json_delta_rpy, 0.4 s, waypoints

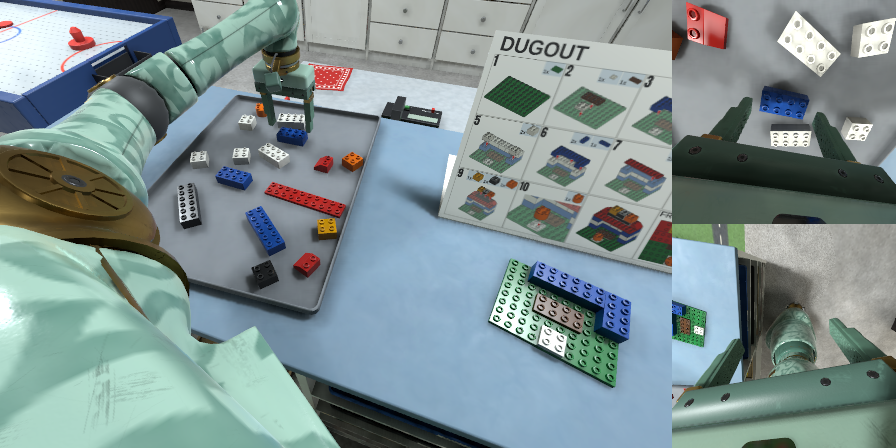R 339 -323 296, 0 0 -100, -63 -78 0, 110. L 505 583 52, 0 0 -100, -53 85 0, 78. Base. Head 50 51. Camera 191 58 444, 41 48 -78, 76 -65 0

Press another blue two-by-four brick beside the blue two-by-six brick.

{"right": {"position": {"x": -0.3, "y": 0.6, "z": -0.3}, "rotation": {"roll": 0.0, "pitch": 0.0, "yaw": 0.5}}, "left": {"position": {"x": -0.1, "y": -0.6, "z": -3.3}, "rotation": {"roll": 0.0, "pitch": -0.3, "yaw": 0.4}}, "base": {"forward": -0.1, "left": 0.4, "turn_left": 0.0}}
